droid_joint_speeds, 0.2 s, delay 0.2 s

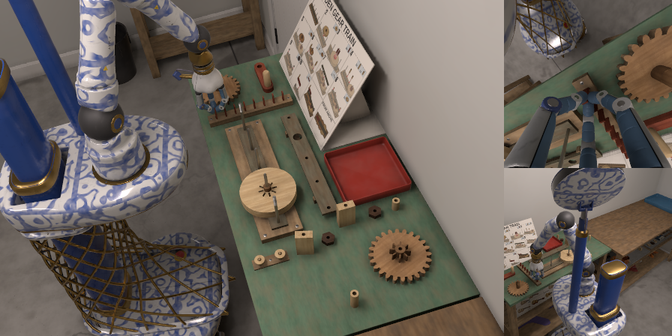R joints -58 18 -21 133 13 30 -14, 317 202 898, 1 0 -100, 77 64 0, 2, tips 0 -9 147, 7 4 146, -8 6 147. Torso joints 543. Base. Camera 488 -1097 2092, -5 66 -75, 99 -8 -13

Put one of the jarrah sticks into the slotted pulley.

[0.39, -0.37, -0.21, 0.28, -0.23, 0.06, -0.43, 1.00, 0.000, 0.000, 0.000, 0.000, 0.000, 0.000, 0.000, 0.000, 0.000, 0.000, 0.000, 0.000, 0.00]
